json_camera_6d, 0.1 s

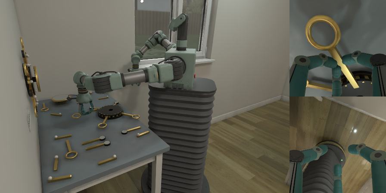R -83 -118 1691, -1 94 35, 94 -11 31, 48, tips 0 -32 146, 28 16 146, -27 16 146. L -381 115 1172, 0 94 35, -67 -26 70, 7, tips 0 17 132, 7 -6 131, -6 -6 131. Base. Camera 1404, 1 -94 -35
{"right": {"position": [-0.083, -0.118, 1.691], "rotation": [-0.328, -0.332, 0.884, 0.945, -0.109, 0.309], "gripper": 0.048, "thumb": [0.000, -0.032, 0.146], "index": [0.028, 0.016, 0.146], "middle": [-0.027, 0.016, 0.146]}, "left": {"position": [-0.381, 0.115, 1.172], "rotation": [-0.743, 0.230, -0.629, -0.670, -0.261, 0.695], "gripper": 0.007, "thumb": [0.000, 0.017, 0.132], "index": [0.007, -0.006, 0.131], "middle": [-0.006, -0.006, 0.131]}, "base": [0.000, 0.000, 0.000]}

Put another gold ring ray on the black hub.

{"right": {"position": [-0.083, -0.118, 1.691], "rotation": [-0.328, -0.331, 0.885, 0.945, -0.108, 0.309], "gripper": 0.047, "thumb": [0.000, -0.032, 0.146], "index": [0.027, 0.016, 0.145], "middle": [-0.027, 0.016, 0.147]}, "left": {"position": [-0.406, 0.105, 1.219], "rotation": [-0.949, 0.099, -0.299, -0.315, -0.337, 0.887], "gripper": 0.000, "thumb": [0.000, 0.006, 0.125], "index": [0.005, 0.003, 0.127], "middle": [-0.002, 0.005, 0.125]}, "base": [0.000, 0.000, 0.000]}
